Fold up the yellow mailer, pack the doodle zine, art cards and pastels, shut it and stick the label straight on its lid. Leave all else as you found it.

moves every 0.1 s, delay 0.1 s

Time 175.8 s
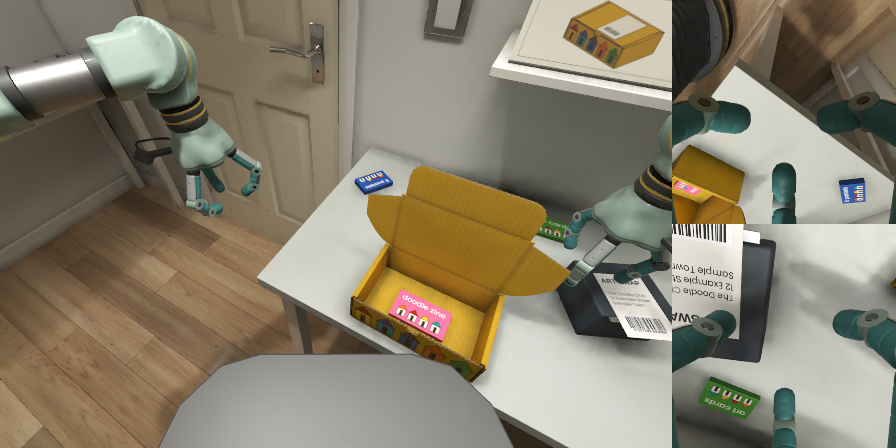C548 R602604325500600500410500543076t500455647i540523647m460523647e641541267 L451597353514599499433510574049t500532633i528484634m472484633e392541304 E500547

R507504515506500496500t500498500m499500500
R516511532512500493500t500496500i503502500m497501500
R523517546519501489500
R526520552523501486500t500497500i503502500m497502500
R527521552525501485500t500497500i503502500m497502500
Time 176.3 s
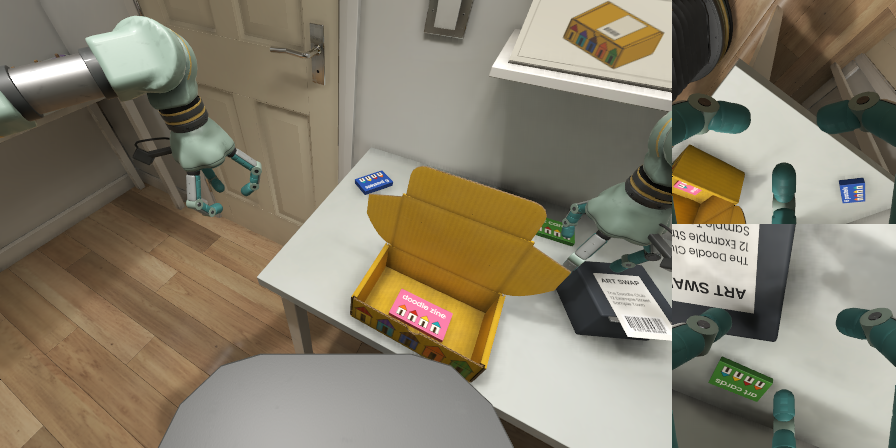C548 R607608334507599511410501543081t500451647i542525647m458524647e641542268 L451597353514599499433510574049t500532633i528484634m472484633e392541304 E500547

R526520551524500485500i502501500
R525519548520500489500
R522517545514500492500
R521515542
R520515539e488503526
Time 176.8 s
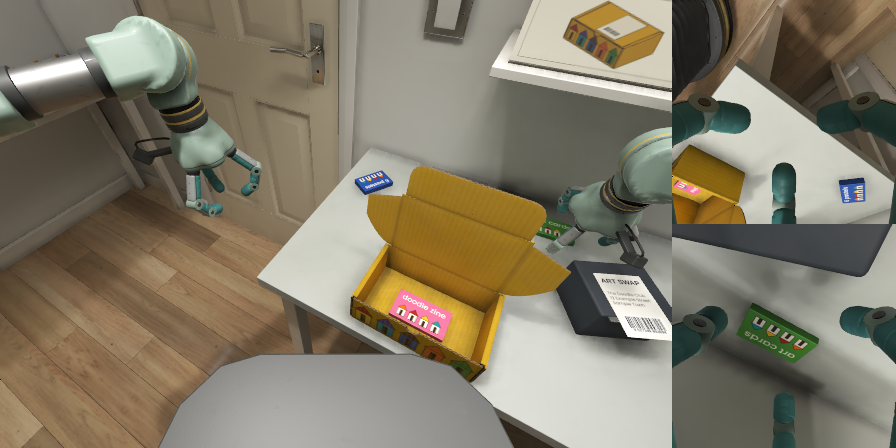C548 R616616354521591536411503545086t500449647i544526647m456526647e640546273 L451597353514599499433510574049t500532633i528484634m472484633e392541304 E500547

R520514538
R518513535
R513509526
hold
hold
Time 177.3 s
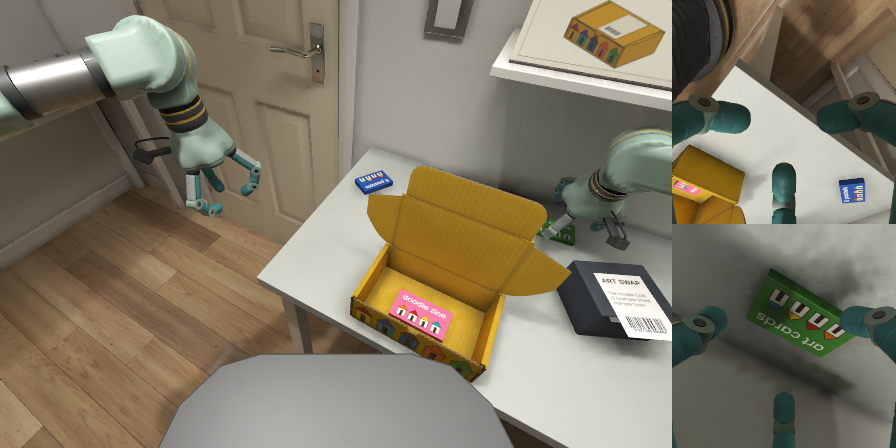C548 R623621368522590537411503545086t500449647i544526647m456526647e635548282 L451597353514599499433510574049t500532633i528484634m472484633e392541304 E500547

hold
R500498499
hold
R500499499499500501500
R501504500492500505500
R502510501484500509500
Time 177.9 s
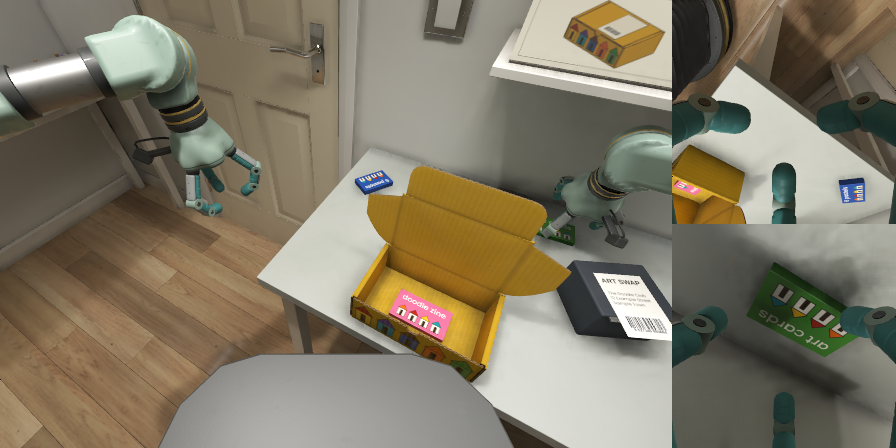C548 R624621368522590537411503545086t500449647i544526647m456526647e635548283 L451597353514599499433510574049t500532633i528484634m472484633e392541304 E500547

R502514502477499513500
R501517503475499516500
R500518503476499516500
R499518503479500514500t500503500i498499500m502498500
R498514501486500510500t500504500i495497500m505497500
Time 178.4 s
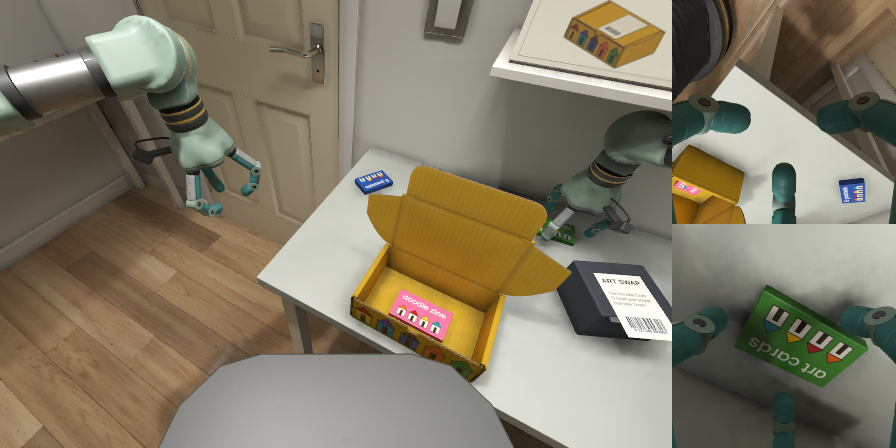C548 R625628369506599510410502544086t500449647i544526647m456526647e627550293 L451597353514599499433510574049t500532633i528484634m472484633e392541304 E500547

R498508500t500503500i498499500m502499500
Rt500504499i495497499m505497499
Rt500503500i497499500m502499500
Rt500503500i496498500m505498500
R500501498t500507499i491495499m511494499
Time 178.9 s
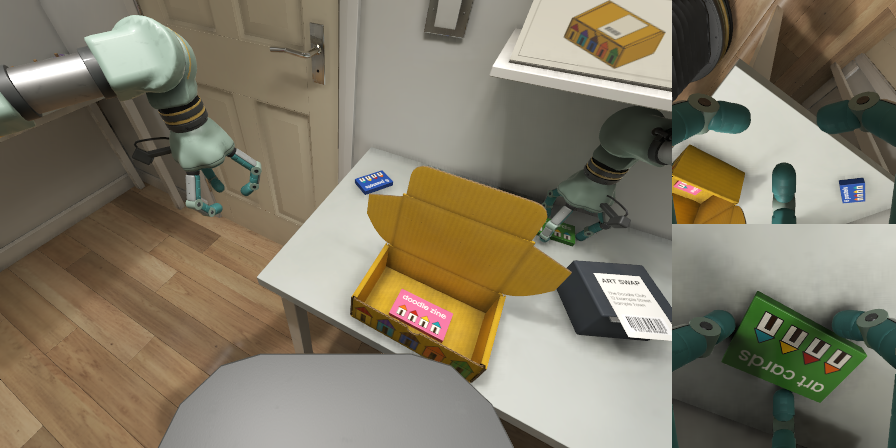C548 R624631369499600500410499543076t500454646i539523646m459523646e621554300 L451597353514599499433510574049t500532633i528484634m472484633e392541304 E500547

Rt500511498i486492497m516491497
Rt500512498i485492497m516491496
R500501498t500510498i487493497m514492496
Rm513493496
hold
R500500498501500498500
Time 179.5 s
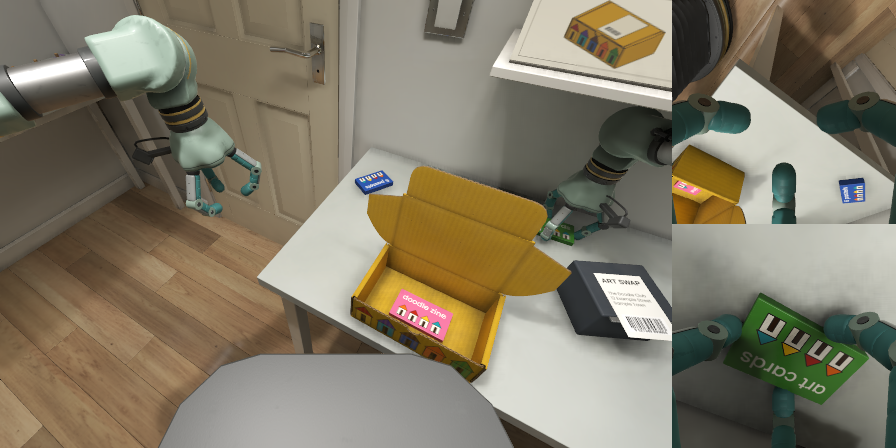C548 R624631369500600500410499543064t500460646i534520646m465520645e621554300 L451597353514599499433510574049t500532633i528484634m472484633e392541304 E500547

R500495497508500494500
R500488497516500489500
R499482495524500484500
R495477494530500482500e532481456
R485475490528500484500
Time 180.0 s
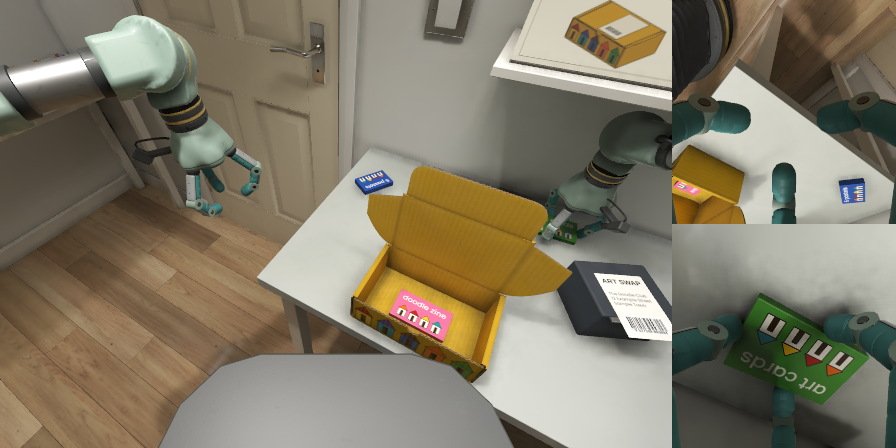C548 R625629369508599511410502544064t500460646i535519646m465519645e627551294 L451597353514599499433510574049t500532633i528484634m472484633e392541304 E500547

R475476485522499489500
R466476480514499494500
R461475477
R458469475503500499500
R455462473
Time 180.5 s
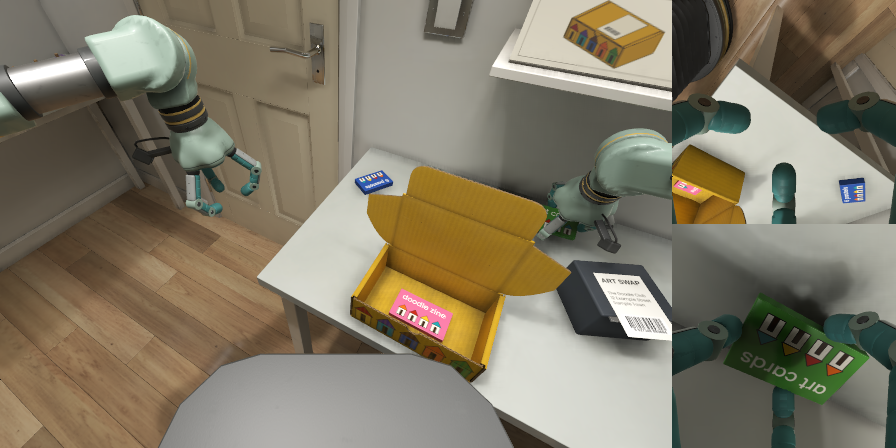C548 R617621365522590538410503544064t500460646i535519646m466519645e635546282 L451597353514599499433510574049t500532633i528484634m472484633e392541304 E500547

R453454473498500501500
R453447474497500502500
R454442475495501503500
R456438476494501503500m513495497e485459508
R457436476494501504500e482454507
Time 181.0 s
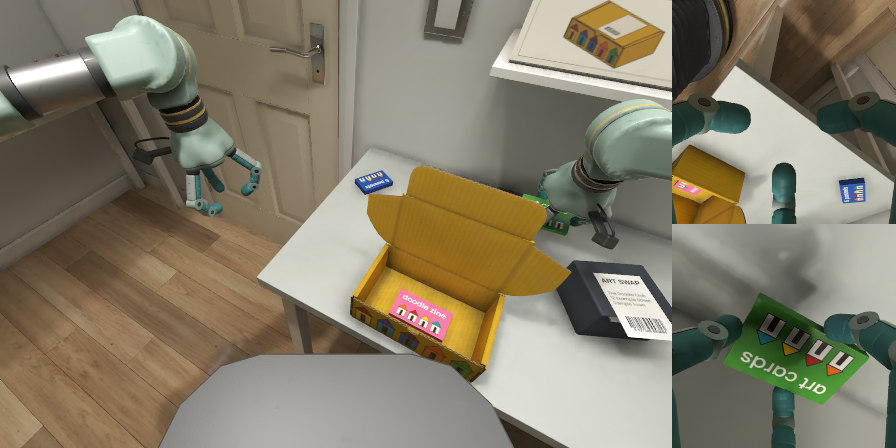C548 R600604355521591537410503544064t500460646i535519646m466519645e634537281 L451597353514599499433510574049t500532633i528484634m472484633e392541304 E500547

R458435476493501504500
R458436474493501504500
R458437472493501504500
R457440470493501504500
R456443467494501504500
